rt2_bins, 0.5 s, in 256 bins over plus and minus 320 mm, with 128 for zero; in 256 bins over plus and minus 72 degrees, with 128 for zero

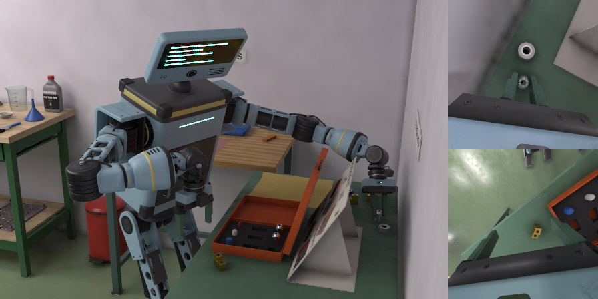R 378 -258 1007, -1 0 -100, 0 100 0, 110. L 665 392 914, 32 -40 -86, -77 -64 1, 24. Base. Camera 1430 -1284 1739, -64 70 -32, 74 67 0

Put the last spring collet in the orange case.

0 128 128 128 128 128 128 0 86 132 149 135 132 70 218 128 128 128
